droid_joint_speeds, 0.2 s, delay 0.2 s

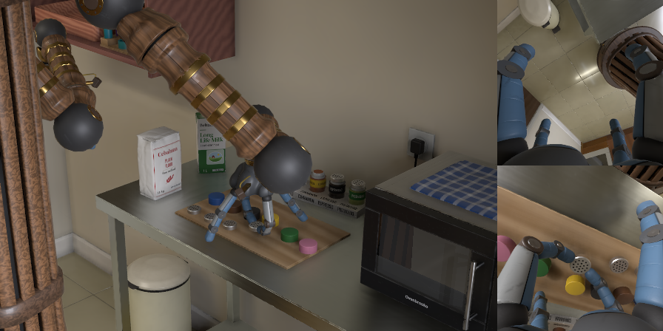R joints 85 52 -118 114 44 -85 -14, 475 -332 26, 0 0 -100, 58 82 0, 32, tips 0 -26 163, 125 0 172, 0 26 163, -129 0 171. L joints -77 43 108 133 -43 -110 35, 439 270 162, 0 0 -100, 0 -100 0, 195, tips 0 110 179, 110 0 179, 0 -110 179, -110 0 179. Torso joints 502. Camera -1085 -1247 988, 79 47 -40, 52 -86 0

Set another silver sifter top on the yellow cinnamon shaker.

[-0.41, -0.05, 0.58, -0.30, 0.19, -0.22, 0.22, 0.91, 0.000, 0.000, 0.000, 0.000, 0.000, 0.000, 0.000, 0.000, 0.000, 0.000, 0.000, 0.000, 0.00, 0.00, 0.00, 0.00, 0.00, 0.00, 0.00, 0.00, 0.000, 0.000, 0.000, 0.000, 0.000, 0.000, 0.000, 0.000, 0.000, 0.000, 0.000, 0.000, 0.000]
